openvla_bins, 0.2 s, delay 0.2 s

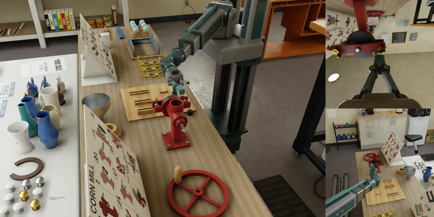R 77 -75 1184, 24 56 -79, 97 -16 18, 0. Base. Camera 771, -1 -82 -58

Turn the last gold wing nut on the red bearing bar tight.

127 141 137 126 124 133 0 128 128 128
